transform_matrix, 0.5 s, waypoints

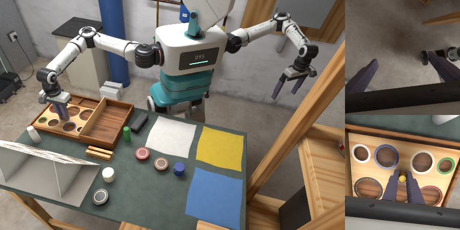R 43 -672 38, 0 0 -100, -58 -81 0, 19. L 341 452 152, 0 0 -100, 0 -100 0, 128. Base. Camera 930 -493 898, -62 30 -73, 37 93 7
right matrix: 0.814 -0.581 -0.003 0.043 -0.581 -0.814 -0.001 -0.672 -0.002 0.002 -1.000 0.038; gripper: 0.019
left matrix: 1.000 0.002 0.001 0.341 0.002 -1.000 0.001 0.452 0.001 -0.001 -1.000 0.152; gripper: 0.128
base: 0.000 0.000 0.000

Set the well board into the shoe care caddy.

right matrix: 0.814 -0.580 -0.001 0.045 -0.580 -0.814 -0.001 -0.673 0.000 0.002 -1.000 0.038; gripper: 0.049
left matrix: 1.000 0.002 0.001 0.341 0.002 -1.000 0.000 0.452 0.001 0.000 -1.000 0.152
